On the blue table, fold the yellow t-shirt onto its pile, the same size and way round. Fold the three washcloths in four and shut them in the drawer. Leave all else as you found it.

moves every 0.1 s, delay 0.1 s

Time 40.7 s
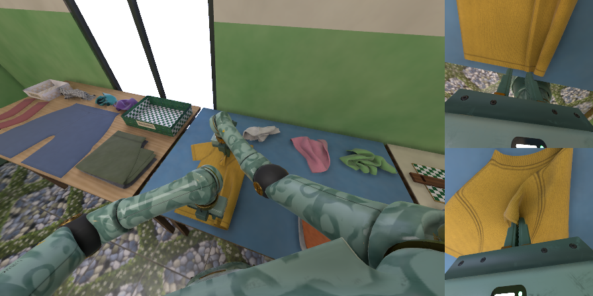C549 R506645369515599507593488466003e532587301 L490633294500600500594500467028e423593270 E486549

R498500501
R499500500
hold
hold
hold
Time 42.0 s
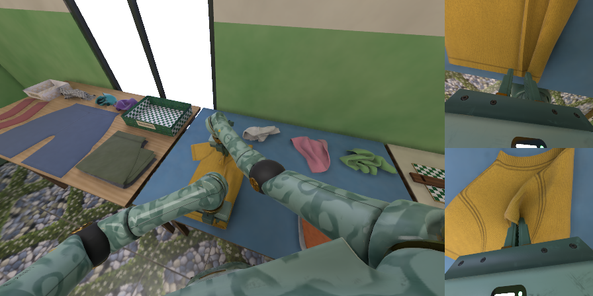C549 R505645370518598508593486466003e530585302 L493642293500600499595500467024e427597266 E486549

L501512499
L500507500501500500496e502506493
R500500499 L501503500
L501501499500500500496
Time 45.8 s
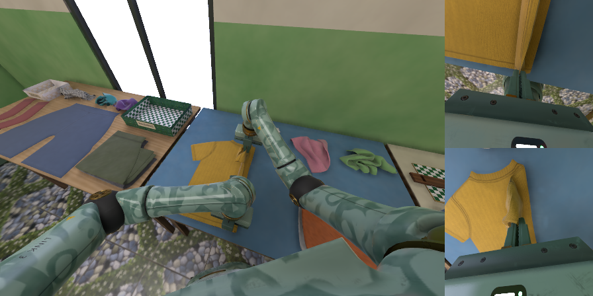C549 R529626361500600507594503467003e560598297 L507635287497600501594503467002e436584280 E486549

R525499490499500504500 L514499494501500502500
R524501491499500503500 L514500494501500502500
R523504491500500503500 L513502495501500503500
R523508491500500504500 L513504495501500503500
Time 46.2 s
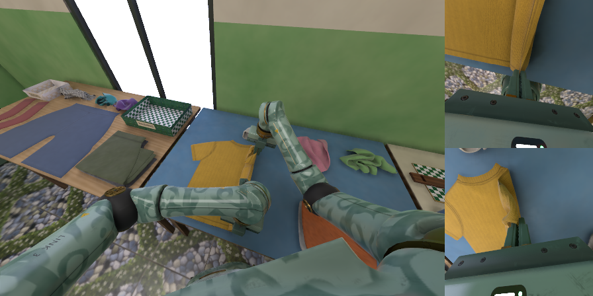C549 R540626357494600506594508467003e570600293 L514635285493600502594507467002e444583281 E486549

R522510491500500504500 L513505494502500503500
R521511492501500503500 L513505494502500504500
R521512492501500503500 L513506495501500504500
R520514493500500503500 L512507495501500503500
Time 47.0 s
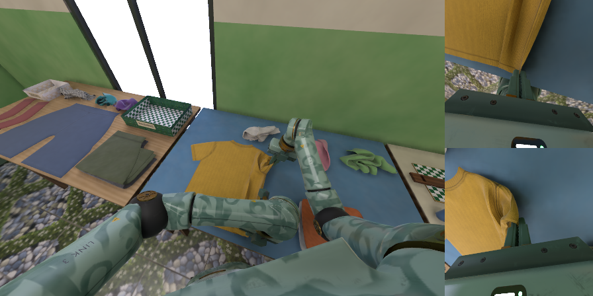C549 R558638350483598507593518467003e575607278 L524641281483598506593518468002e460583279 E486549

R508513497e489505494 L505506498501500501500
R504507498e493502497 L503503498
R502502499
hold
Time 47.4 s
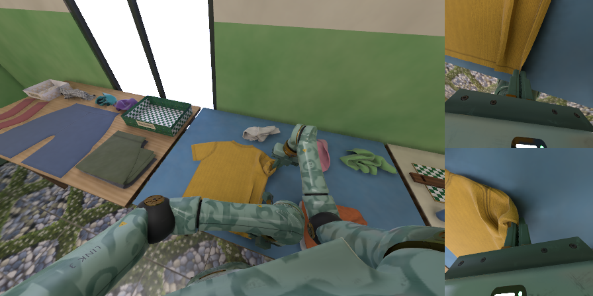C549 R561643349481598506592520467003e571610275 L526644280481598506593520468002e464584276 E486549

hold
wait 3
R498494501500500499500 L498498500500500499500
R495489502500500498500 L497495501499500498500
R490484503500500496500 L495492501499500497500e488502503
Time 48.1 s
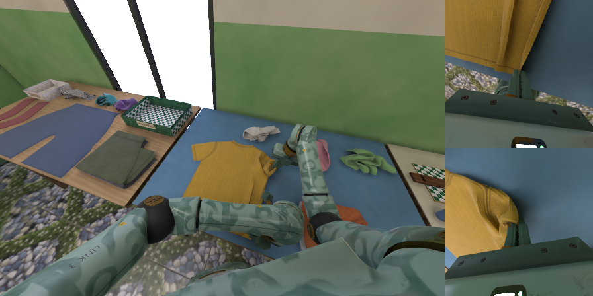C549 R561642349482598506592519467003e571609276 L526644280482598506593519468002e463584277 E486549

R487481504500500495500 L493490501499500496500
R485481505499500494500 L491490502498500494500
R483482505499500494500 L490491503497500494500
R481485506499500494500 L489492503498500494500
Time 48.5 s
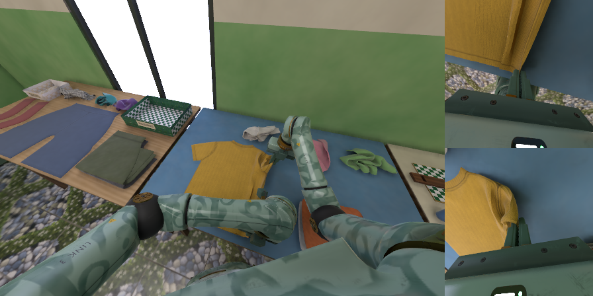C549 R556634351489599506594512467003e573607281 L523639281489599504594512467002e457585278 E486549

R480487506499500494500 L488493503498500494500
R479488507499500494500 L487494503498500495500
R479489507499500494500 L487495504498500495500
R478492507499500494500 L488497503497500494500
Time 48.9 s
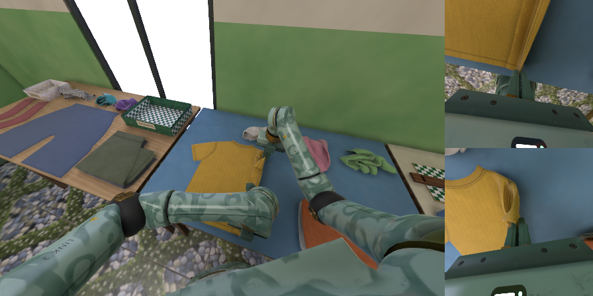C549 R547628354499600505594502467003e573602289 L518636282498600501594502467002e447585279 E486549

R477495507499500494500 L488498503497500494500
R477500508500500493500 L488500503498500494500
R477504508500500492500 L488502503499500494500
R478507507499500492500 L489503503498500495500
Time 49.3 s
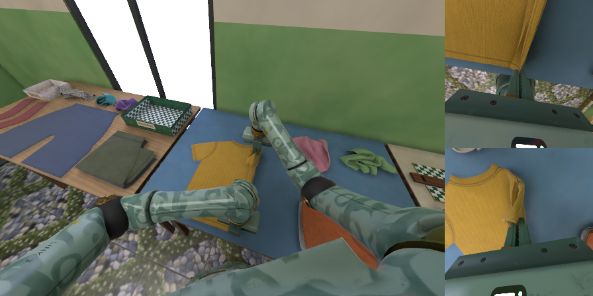C549 R537627357509600503594492467003e567597297 L513635284507600498594492467002e437587278 E486549

R479509507499500493500 L490504503498500495500
R480511507499500492500 L491505502498500494500
R481513506500500491500 L491506502498500493500
R483515506500500491500 L491508502497500493500
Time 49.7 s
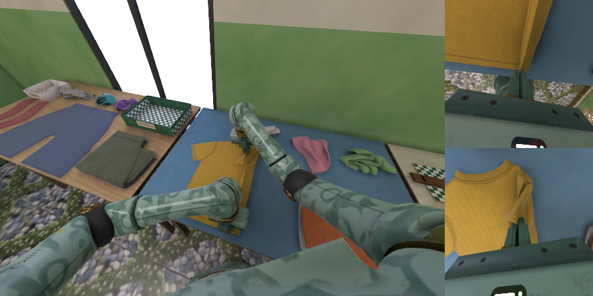C549 R528631361522598500592480467003e554594300 L508637285516599495593484467002e429590274 E486549

R485517505499501491500 L491509502497500493500e485511483
R487518505499501491500 L492510502498500492500
R488519504500500491500 L493510501498500492500
R491515502500499493500 L495508500498499494500
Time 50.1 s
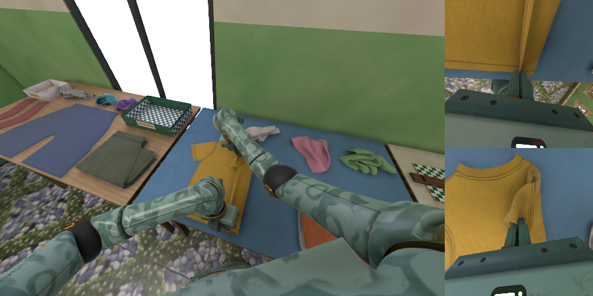C549 R521638363535594498588466467003e539589302 L504641287526596491591472468002e422595267 E486549

R495509501500500496500 L498505500499500496500
R499505500 L500502500
hold
R500500500
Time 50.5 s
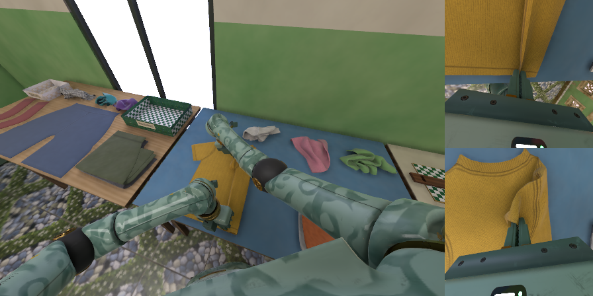C549 R519643364542591497585459467003e532585303 L503644287532594489588466468002e419597263 E486549

hold
hold
hold
R499501501501499500500 L500500500
R498502503 L499501500
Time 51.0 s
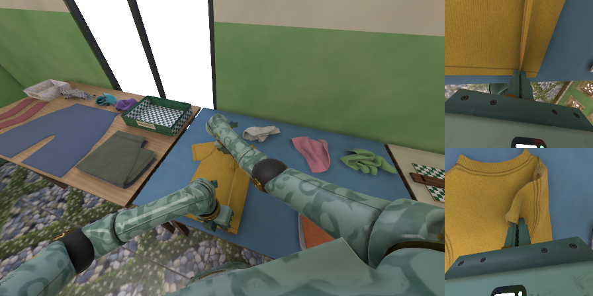C549 R519643364542591498586460467003e532585303 L503644287532594489589466469002e419597263 E486549

R497502503501500499500 L498502500
R497501503502500499500 L498502500
R497501503 L499502500499500500500
R497501503501500500514 L499501500499500500513
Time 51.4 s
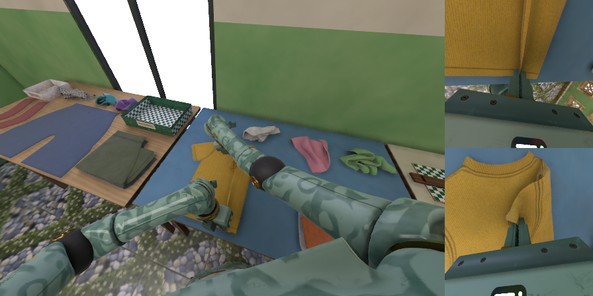C549 R517644366543590500585460467003e530583303 L502645287532594489589466469002e419597263 E486549

R497500503501500501500 L498500500500500501500
R496499503502499503523 L496498501501500502500
R490499503504499508500 L491498503502500505500
R485500505506499513500 L486498505503500508500
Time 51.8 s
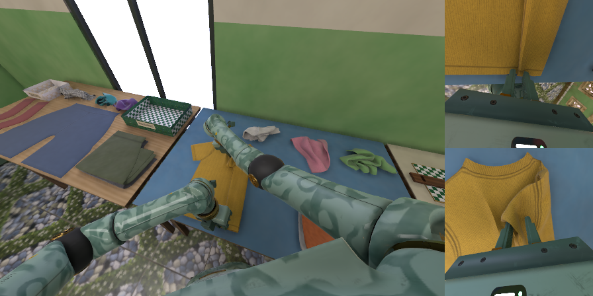C549 R515644367539592503587464467026e529582304 L501645288530595489589468469015e418597263 E486549

R483499506506498516500 L484499505503500510500
R483498506506498516500 L485499505503500510500
R483496505506499514500e506511492 L487497506504500510500
R483493504505499512500e504508494 L487494506504500510500
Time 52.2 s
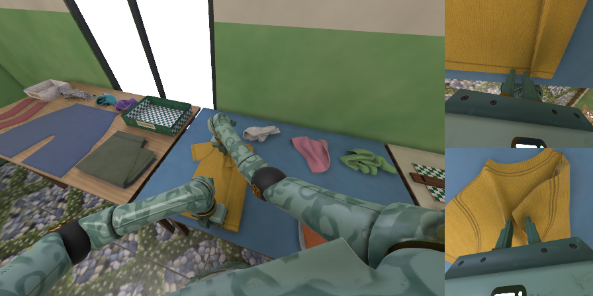C549 R508644370517598512593487466026e532589299 L494644290517598494593483468015e417593267 E486549

R486489501503499510500 L489490505503500508500
R489486499501499507500 L492487504502500506500
R491485497500500505500 L495486504501500505500
R491484496500500504500 L496486504501500504500
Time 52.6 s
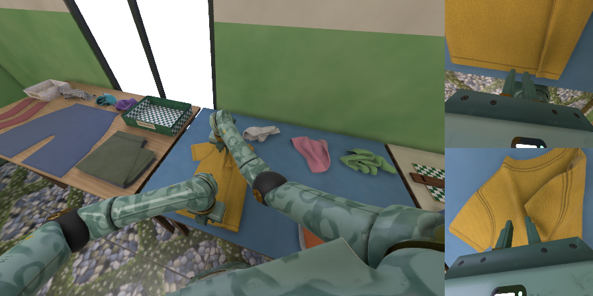C549 R502639370504599516594501467026e533592297 L490640293506600499594494467015e417589272 E486549

R492484496500500503500 L496485503501500503500
R494485496500500502504 L496485503500500503511
R496488498 L498489502500500502500
R498493499499500501500 L499493501
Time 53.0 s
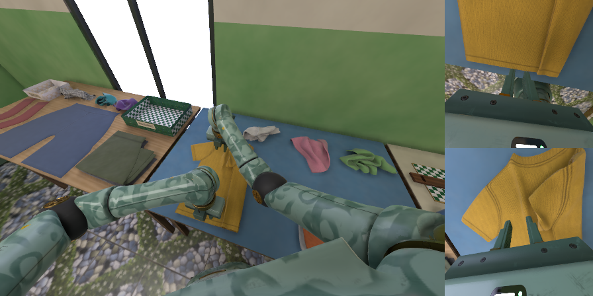C549 R499632369500599516594505467030e533592297 L488634294501600500594499467026e418583276 E486549

R498496499 L499496500500500501500
hold
L500500500
hold
hold
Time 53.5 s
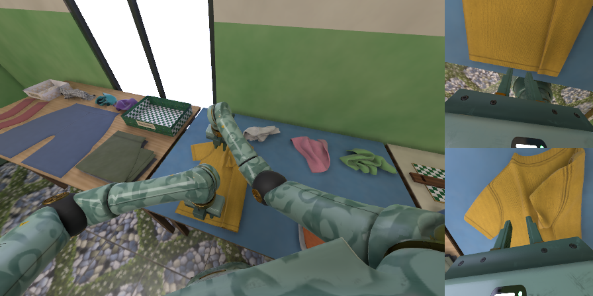C549 R498631369500599515594505467030e532591297 L488632294500600500594500467026e418582277 E486549

hold
B501502500
B505506500
B509512500
B514519499
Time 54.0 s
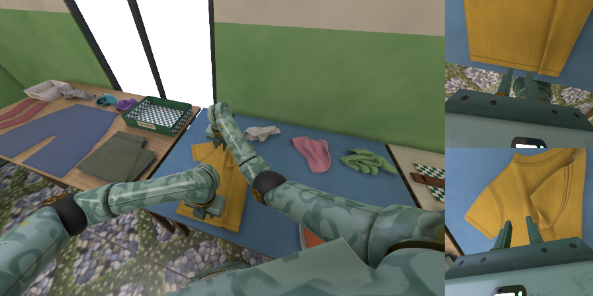C549 R498631369499599515594506467030e532591298 L488632295500600500594500467026e417582278 E486549

L499500500 B518524499
B521528500
B522531500
B523532499
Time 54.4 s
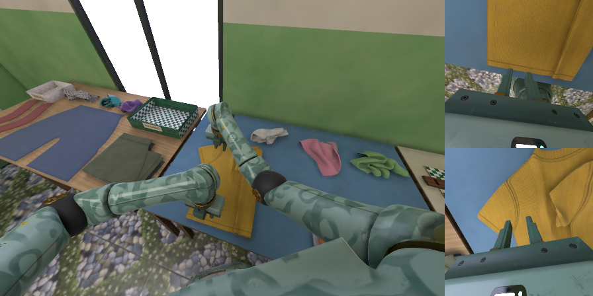C549 R498631369499599515594506467030e532591297 L488632294500600500594500467026e417582277 E486549

B523531499
B521528499
B519525499
B515520500
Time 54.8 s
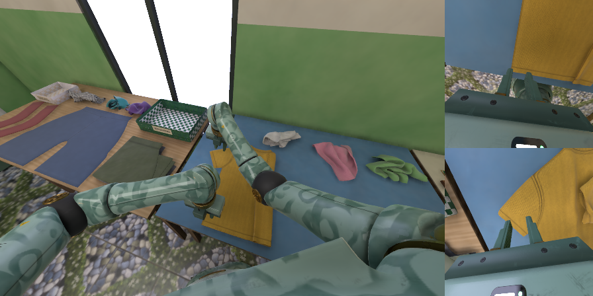C549 R499631368500599515594505467030e533591297 L488632294500600500594500467026e418582277 E486549

B510514500
B505508500
hold
hold
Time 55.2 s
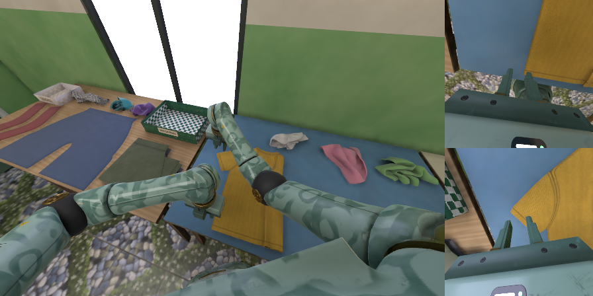C549 R499631368500599515594505467030e533591297 L488632294500600500594500467026e418582277 E486549

hold
hold
R501502501498500500500 L504501497
R502505503496500500500 L509504493
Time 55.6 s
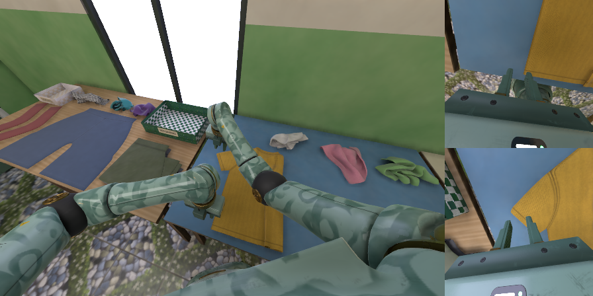C549 R498631369500599515594505467030e532591297 L488632294500600500594500467026e418582277 E486549

R503509505494500500500 L513508490
R503512506493500500500 L515510489
R503515506493500499500 L515513489
R503518505494500499500 L513517490
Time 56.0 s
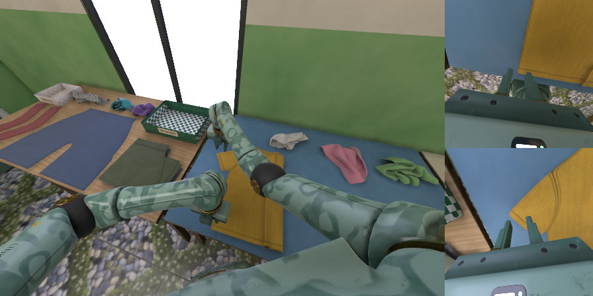C549 R499635371500600506594502467030e531586301 L493636291500600500594500467026e422584277 E486549

R503521503497500500500 L508520494
R501521501499500501500 L504520496
R500516500 L501516498
R500509500 L500510499
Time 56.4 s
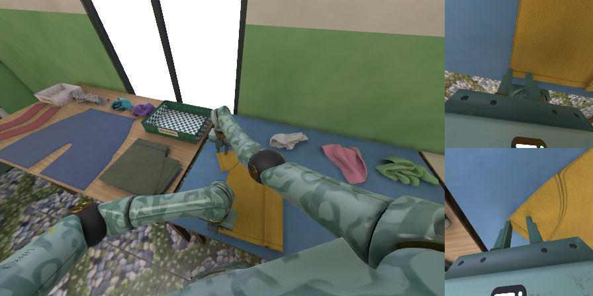C549 R500644372500600500594500467030e529579306 L497644288500600500594500467026e426589274 E486549

R500504500 L500505500
hold
hold
hold
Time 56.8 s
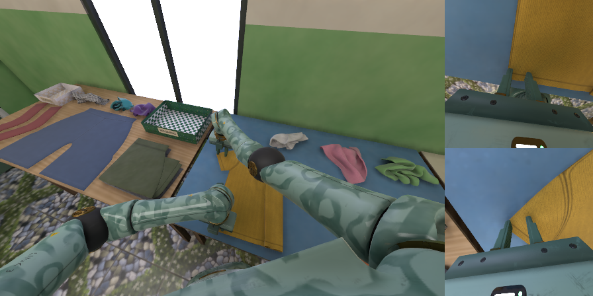C549 R500647372500600500594500467030e529578307 L497647288500600500594500467026e426591273 E486549

R500501499
R500502499 L500501499
R500503500 L500502499
R500503500 L500502500
R501503499 L500503500
